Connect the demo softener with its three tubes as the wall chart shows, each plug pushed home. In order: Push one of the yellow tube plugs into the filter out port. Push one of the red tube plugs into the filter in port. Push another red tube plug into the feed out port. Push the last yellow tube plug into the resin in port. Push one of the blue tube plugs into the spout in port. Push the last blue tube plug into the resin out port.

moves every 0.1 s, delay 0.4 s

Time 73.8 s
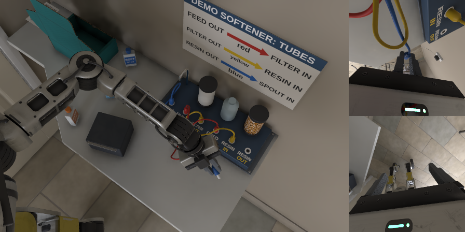C564 R486683224500600500516500401110e469644155 L528728314551582476585455526014e439666362

L521500515526515500500
L521500515526515501500
L520499514526514502500e517496475
L519499513526514502500e515495475
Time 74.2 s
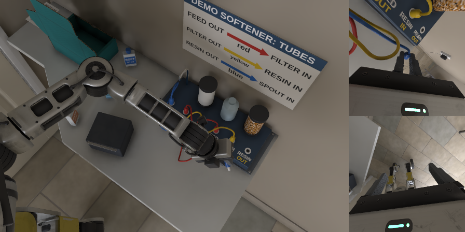C564 R486683224500600500516500401110e469644155 L537727320551586498585449488014e447662354

L519498512526514503500
L517498512525513504500
L515500511523512505500
L512504508518509504500
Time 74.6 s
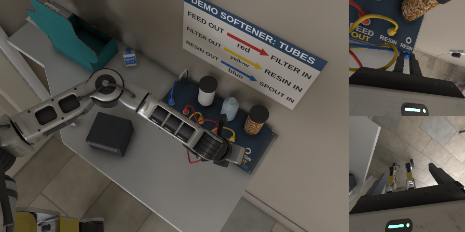C564 R486683224500600500516500401110e469644155 L547727327552582522578465447014e456660342

L508508505513506502500
L504511503507503501500
L501510502
hold
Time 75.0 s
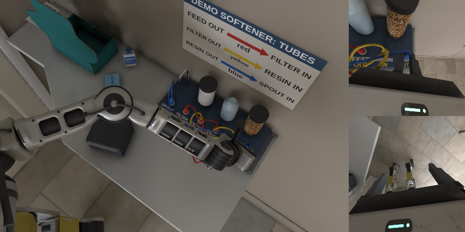C564 R486683224500600500516500401110e469644155 L554726332553574540566493426014e461662331

L500502499
hold
hold
hold
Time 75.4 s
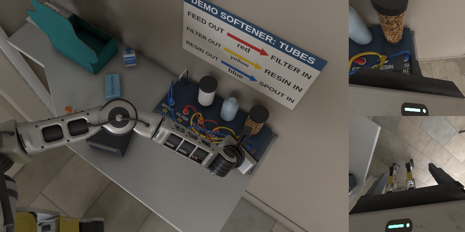C564 R486683224500600500516500401110e469644155 L556730333554571545564500423014e462665329

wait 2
L500501501501500499500
L499503501502500497500
L499505501
L500505501501500499500
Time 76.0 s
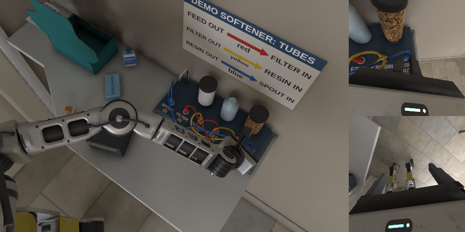C564 R486683224500600500516500401110e469644155 L556731333554571545564500423014e462665329

L501504501
L502502501
L500501501
L498501501
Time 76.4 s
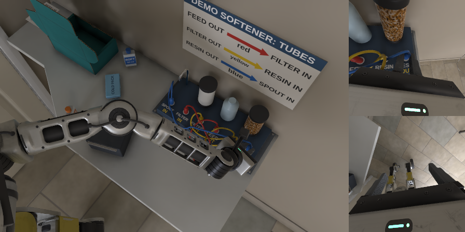C564 R486683224500600500516500401110e469644155 L556732334556569546564500423014e462666329

L498501500
L498501499
L499501498
L501501498
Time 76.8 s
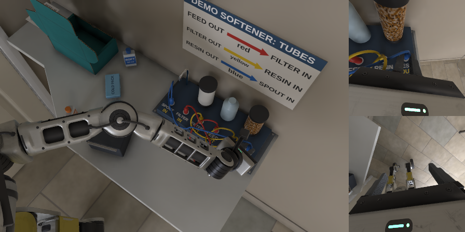C564 R486683224500600500516500401110e469644155 L556733334556569546564500423014e462666328

L500502499
L499503500
L499505500
L499505500
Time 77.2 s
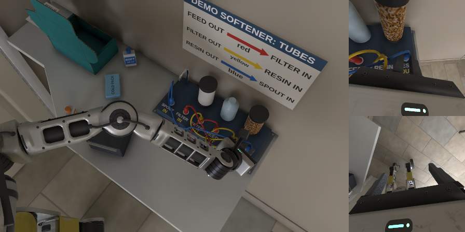C564 R486683224500600500516500401110e469644155 L556733334556568547564500423014e462666329

L499505500
hold
hold
hold
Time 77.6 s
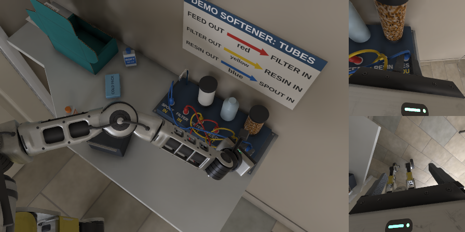C564 R486683224500600500516500401110e469644155 L556733334557568547564500423014e462667328

L500506500
L500511500
L500514500499500502500
L500516501
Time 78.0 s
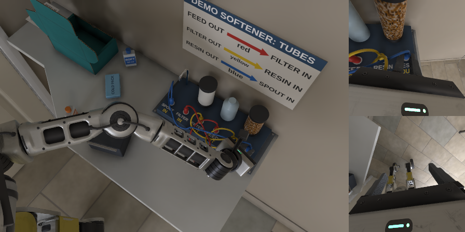C564 R486683224500600500516500401110e469644155 L556734334557568546564500423014e462667328

L500515500
L499511500
L499507500
L499503500
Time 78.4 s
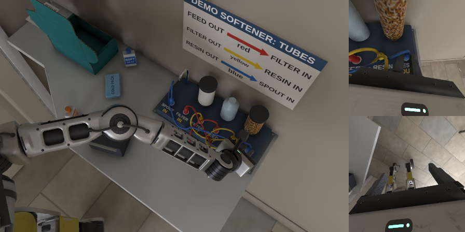C564 R485683224500600500516500401110e469644155 L556736334556568547564500423015e462669327

L499501500499501501500
L499499500
hold
hold
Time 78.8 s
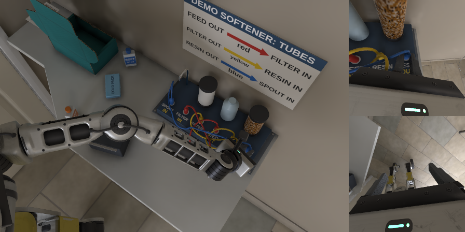C564 R485683224500600500516500401110e469644155 L556736334556568547564500423014e462669327

L500499500500499500517
hold
hold
hold
L498498500
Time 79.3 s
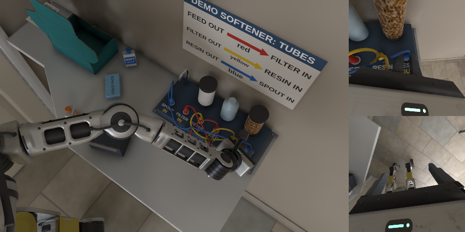C564 R486683224500600500516500401110e469644155 L556736334556569546563500423014e462668328

L496495498500501500500
L492490494
L488485490
L485481487
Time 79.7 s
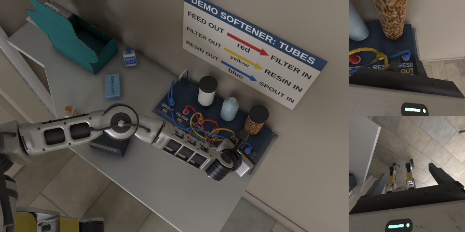C564 R486683224500600500516500401110e469644155 L556736333556569546564500423031e462668327

L484478486
L485474485500499500500
L486470484500498500500
L487465484500497500500
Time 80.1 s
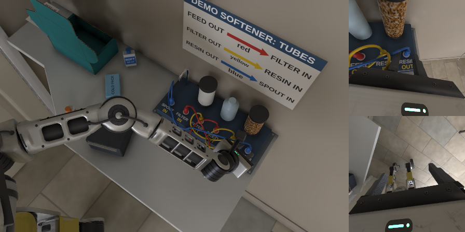C564 R486683224500600500516500401110e469644155 L552730330557569546563500422031e461661333

L487461485500497500500
L487459488
L488460493500501501500
L490466497500502501500
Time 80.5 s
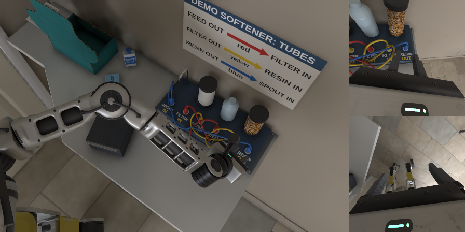C564 R486683224500600500516500401110e469644155 L545718324556568547564500423031e459651335

L494475500500502500500
L497486500500502500500
hold
L500499500
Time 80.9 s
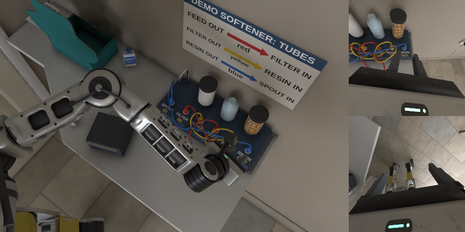C564 R486683224500600500516500401110e469644155 L540703319556568547565500424031e456643337

hold
hold
hold
hold
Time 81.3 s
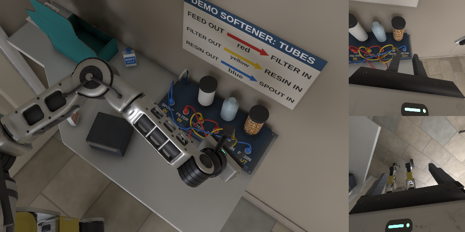C564 R486683224500600500516500401110e469644155 L538696319557569546563500422031e454639339

hold
hold
hold
hold
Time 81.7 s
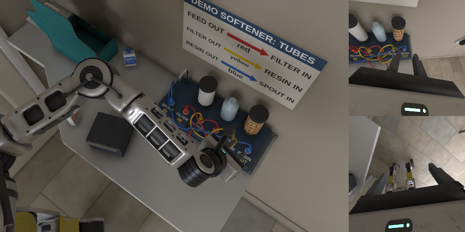C564 R486683224500600500516500401110e469644155 L538696319557569546563500422031e454639339

hold
hold
hold
hold
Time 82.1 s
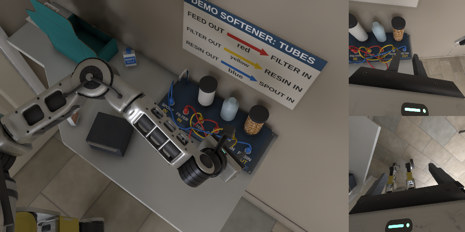C564 R486683224500600500516500401110e469644155 L538696319557569546563500422031e454639339

done
